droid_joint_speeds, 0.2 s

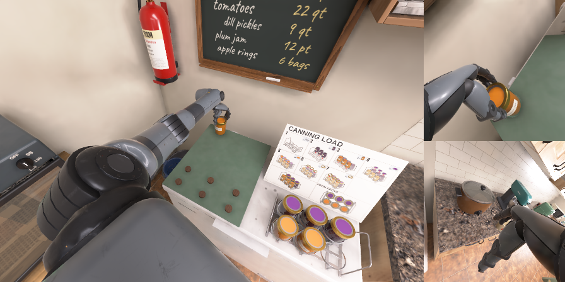R joints 75 134 -76 115 -90 57 -140, 427 -501 443, 2 -1 -100, 82 -57 2, 96, tips 17 -13 122, 29 106 123, 6 107 125, -18 107 121. L joints 43 39 -15 36 62 -48 -32, 696 476 111, 0 1 -100, -98 20 0, 64, tips 17 -6 123, 27 -86 124, 6 -87 124, -14 -43 56. Torso joints 837. Base. Camera 107 48 740, 51 43 -75, 65 -76 0

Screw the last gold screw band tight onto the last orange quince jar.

[0.01, 0.04, -0.01, 0.02, 0.02, -0.02, -0.02, 0.00, 0.000, 0.000, 0.000, 0.000, 0.000, 0.000, 0.000, 0.000, 0.000, 0.000, 0.000, 0.000, -0.28, 0.12, 0.06, 0.59, -0.18, -0.14, 0.39, 0.48, 0.000, 0.000, 0.000, 0.000, 0.000, 0.000, 0.000, 0.000, 0.000, 0.000, 0.000, 0.000, 0.000, 0.000, 0.000, 0.00]
